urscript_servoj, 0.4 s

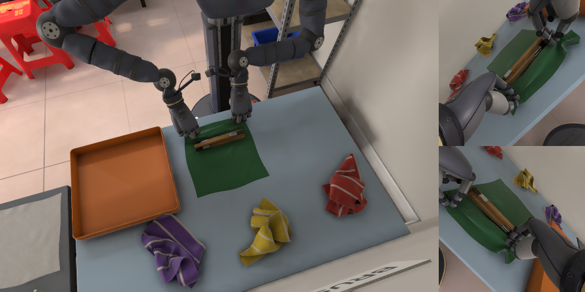R joints 30 73 -84 128 0 -45 76, 346 -251 36, 0 0 -100, 96 26 0, 0, tips 15 50 120, 23 53 124, 5 53 124, -10 43 56, -22 42 51. L joints 16 10 -77 107 -17 -85 66, 325 -78 16, 3 -1 -100, -98 22 -3, 0, tips 15 -36 125, 24 -47 124, 6 -51 126, -10 -41 66, -21 -39 60. Torso joints 765. Base. Camera 829 -262 847, -44 10 -89, 28 96 -3
servoj([0.5186, 1.2726, -1.4620, 2.2262, 0.0005, -0.7908, 1.3232]) # right
rq_move(255) # right
set_thumb([0.015, 0.050, 0.120]) # right
set_index([0.023, 0.053, 0.124]) # right
set_middle([0.005, 0.053, 0.124]) # right
set_ring([-0.010, 0.043, 0.056]) # right
set_little([-0.022, 0.042, 0.051]) # right
servoj([0.2770, 0.1788, -1.3523, 1.8722, -0.3045, -1.4752, 1.1574]) # left
rq_move(255) # left
set_thumb([0.015, -0.036, 0.125]) # left
set_index([0.024, -0.047, 0.124]) # left
set_middle([0.006, -0.051, 0.126]) # left
set_ring([-0.010, -0.041, 0.066]) # left
set_little([-0.021, -0.039, 0.060]) # left
set_torso([0.765])
set_base([0.000, 0.000, 0.0000])

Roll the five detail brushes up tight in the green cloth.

servoj([0.5203, 1.2723, -1.4618, 2.2249, 0.0040, -0.7898, 1.3212]) # right
set_thumb([0.018, 0.064, 0.112]) # right
set_index([0.021, 0.042, 0.119]) # right
set_middle([0.005, 0.042, 0.118]) # right
set_little([-0.021, 0.042, 0.050]) # right
servoj([0.2797, 0.1769, -1.3508, 1.8584, -0.3050, -1.4654, 1.1588]) # left
set_thumb([0.015, -0.045, 0.124]) # left
set_index([0.024, -0.047, 0.125]) # left
set_middle([0.006, -0.046, 0.125]) # left
set_ring([-0.010, -0.041, 0.065]) # left
set_little([-0.022, -0.039, 0.059]) # left
set_base([0.000, 0.000, -0.0002])
